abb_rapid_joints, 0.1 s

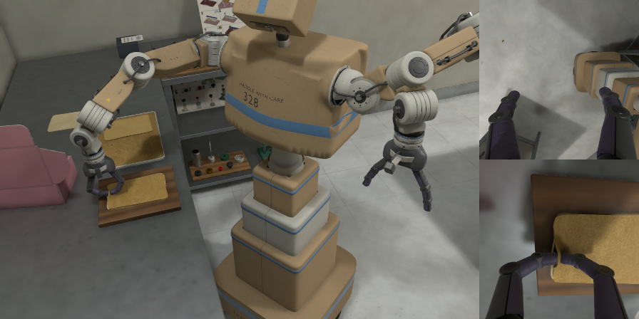R joints 102 12 -137 42 -66 42 -21, 522 -314 31, -5 3 -100, -81 58 5, 0, tips 0 -9 130, 0 7 132. L joints 19 132 -4 132 -71 40 -140, 213 459 215, 0 0 -100, 0 -100 0, 126, tips 0 75 146, 0 -74 147. Torso joints 450. Base. Camera 1001 683 904, -59 -54 -60, -64 77 -6
T_ROB_R: MoveAbsJ [101.7,12.2,-136.8,41.7,-65.6,41.8,-20.8], vmax, fine, tool0;
T_ROB_R: g_MoveTo 0.0;
T_ROB_R: Set_thumb [0.0,-8.9,130.2];
T_ROB_R: Set_index [0.0,7.2,131.5];
T_ROB_L: MoveAbsJ [19.3,132.4,-4.4,131.8,-71.0,40.0,-139.7], vmax, fine, tool0;
T_ROB_L: g_MoveTo 126.1;
T_ROB_L: Set_thumb [0.0,74.6,146.0];
T_ROB_L: Set_index [0.0,-74.1,146.5];
Set_torso [450.0];
Set_base [0.0,0.0,0.0];

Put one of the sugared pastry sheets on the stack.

T_ROB_R: MoveAbsJ [102.3,13.9,-133.3,45.5,-66.4,36.5,-19.0], vmax, fine, tool0;
T_ROB_R: Set_thumb [0.0,-9.4,128.2];
T_ROB_R: Set_index [0.0,5.2,128.0];
